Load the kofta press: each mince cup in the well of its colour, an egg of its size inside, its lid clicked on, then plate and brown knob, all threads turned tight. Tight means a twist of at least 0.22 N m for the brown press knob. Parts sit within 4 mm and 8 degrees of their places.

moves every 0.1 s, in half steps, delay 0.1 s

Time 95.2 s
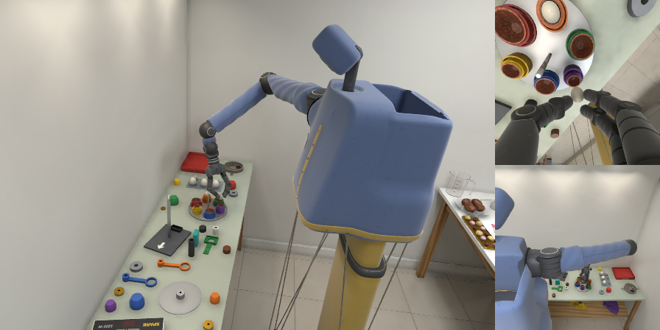C527 R485773676528593475591483539014t500481676i515519678m485516678e540630741

R502510499
R504500498
hold
hold
hold
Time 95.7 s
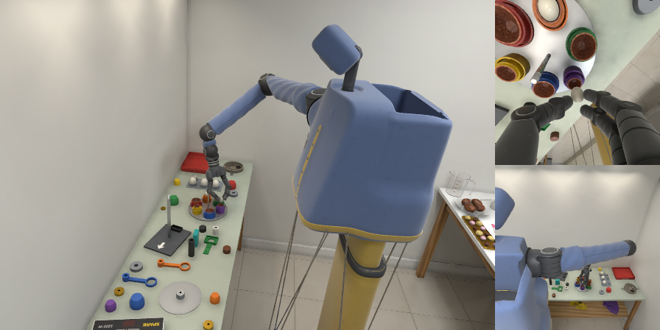C527 R485775676527593475591484539014t500481676i515519678m485516678e539632741

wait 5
R500496500
hold
hold
hold
R502520495499500498500e482508492
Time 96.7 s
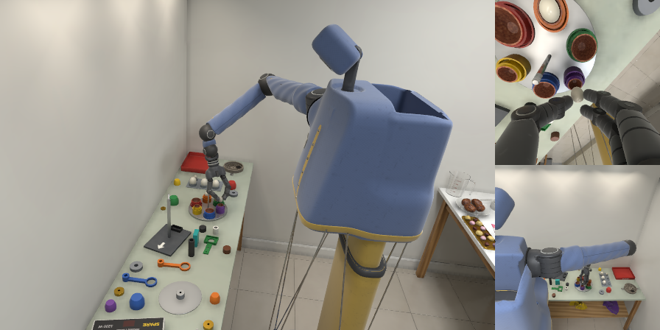C527 R485775676527593475591484539014t500481676i515519678m485516678e539632741

R502538495501500497500e470514487
R500534496
R501520497
R504508498
R504504498
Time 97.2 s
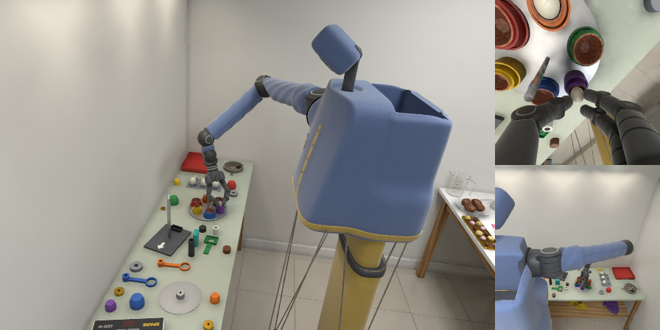C527 R484782675529592475591482539014t500481676i515519678m485516678e535634738

R502502499
hold
R501500497
R501502497
hold
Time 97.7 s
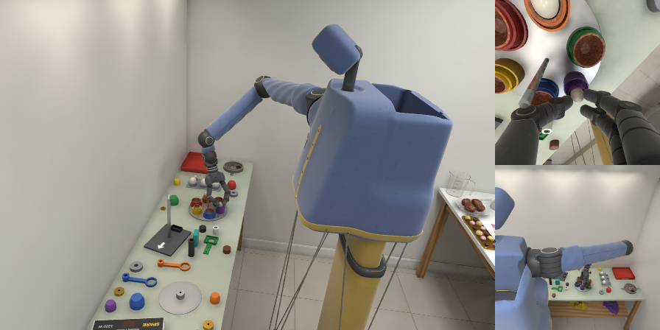C527 R485784675528592475591483539014t500481676i515519678m485516678e534635738

hold
R502498499
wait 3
Ri500499500
hold
Rt500499500i500501500
Rt500498500i500502500m500502500
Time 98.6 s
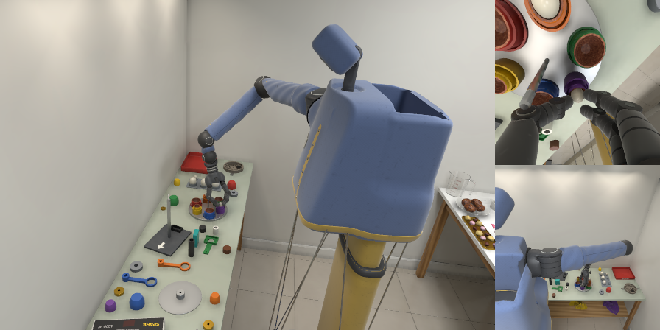C527 R485784675528593475591483539014t500481676i515519678m485516678e534635738

Rt500496500i500503500m500504500
Rt500495500i500504500m500505500
Rt500493500i500506500m500507500
Rt500496500i500503500m500506500
hold
